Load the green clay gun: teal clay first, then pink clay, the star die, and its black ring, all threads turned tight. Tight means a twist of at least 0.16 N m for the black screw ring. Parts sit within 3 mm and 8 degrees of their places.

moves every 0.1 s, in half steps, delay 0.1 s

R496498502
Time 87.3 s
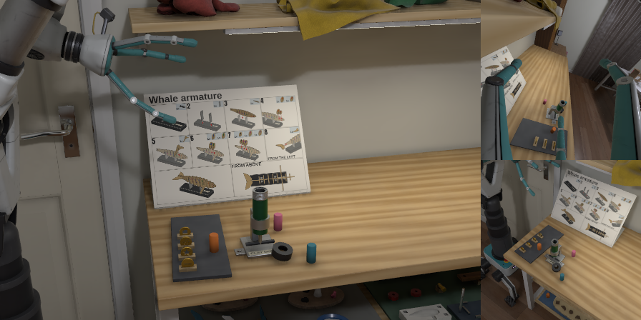C521 R470560533595529513509513401175t500404700i583548700m417548700e443492461

R500502496t500506500i495497500m505497500
R505506489499500502500t500512500i490494500m510494500e495496475
R520520477497500505500t500512500i490494500m510494500e491496459
R536536466496498509500t500511500i491495500m509495500e500506441
R549552460494498513500t500511500i490495500m510495500e521526428
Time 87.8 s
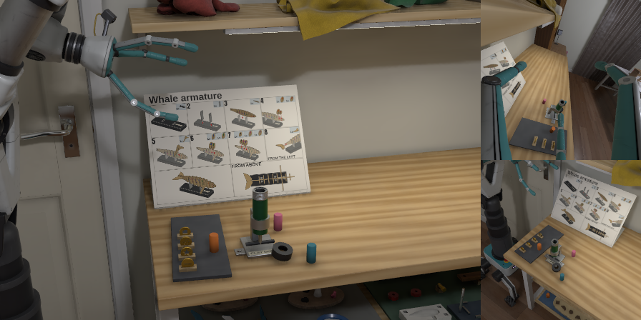C521 R471562531594530513509513401156t500416700i573542700m427542700e443492459

R562564459495498516500t500511500i491495500m509495500e537544421
R568570461494498517500t500511500i491495500m509495500e543556418
R572570463494498517500t500511500i491494500m509494500e543560416
R570570465494496517500t500511500i491494500m509494500e538564415
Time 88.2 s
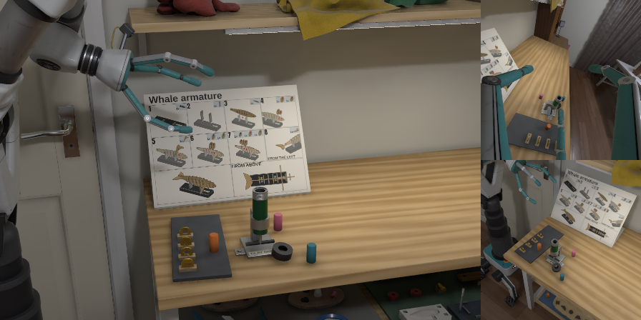C521 R480571525592537513509510401129t500430700i562536700m438536700e446497448

R571570467493496519500t500511500i490494500m510494500e540572412
R574572469494496520500t500511500i490495500m510495500e539580411
R576572471493496522500t500511500i490495500m510495500e532582414
R576572471493496522500t500512500i490494500m510494500e522576419
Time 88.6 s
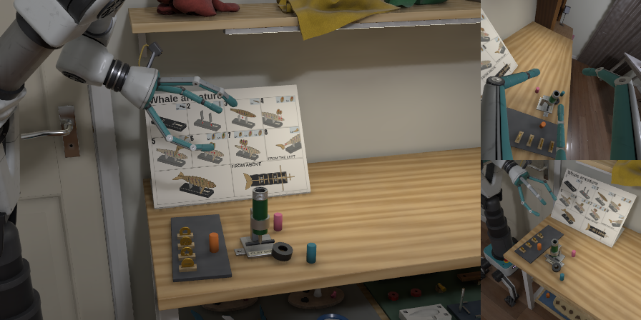C521 R491583519587547513510508401099t500445700i549528700m451528700e453507436

R576570471493496522500t500512500i490494500m510494500e513568425
R575572472492494523500t500512500i490494500m510494500
R577572473492494523500t500512500i489494500m511494500
R577572476491494525500t500506500i490494500m510494500
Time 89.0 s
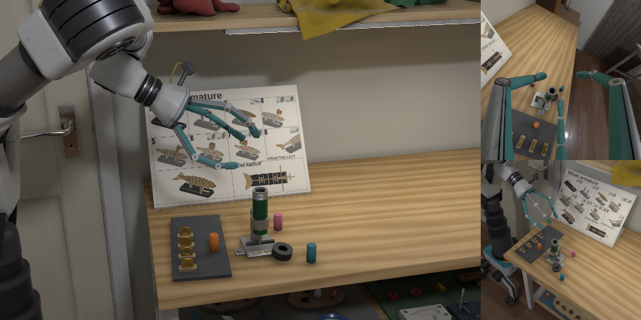C521 R503595515581557513511506401069t500461700i536521700m464521700e456517425

R577574476491494525500t500504500i495497500m505497500
R575574477492492528500t500503499i498499499m502499499
R575576477490492530500t500508498i493496498m507496498e510546473
R573576478492492531500t500501500i499499500m501499500
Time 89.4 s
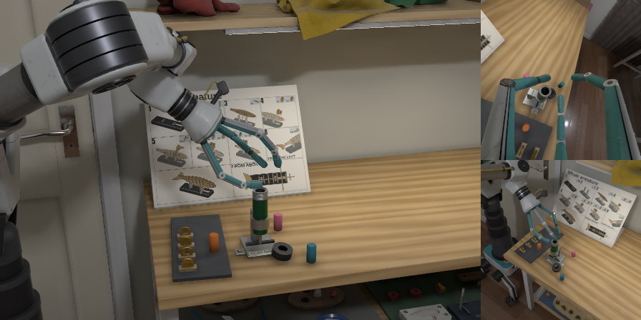C521 R514607511572569512514502401050t500469700i528516700m472516700e458526419

R573578478491492532500t500498501
R570580481490490534500
R564582482492490535500
R557580485492490535500
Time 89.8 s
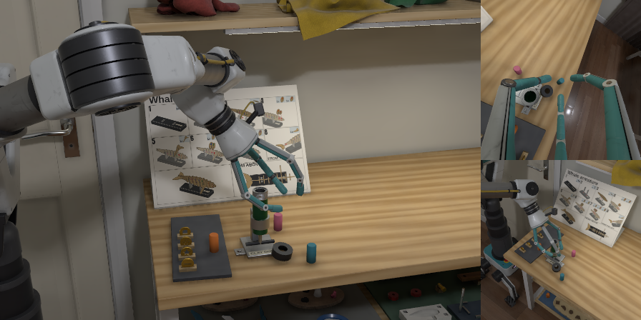C521 R525620507558580511518500402047t500470700i526515700m474515700e460533418

R547578485492490535500
R534566491493490529500
R522552495495492523500
R511532498
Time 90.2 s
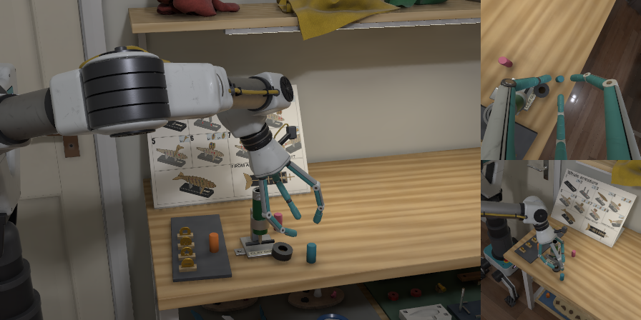C521 R532633504542590509523500403047t500470700i526515700m474515700e465541421

hold
R499504502501498503500
hold
hold
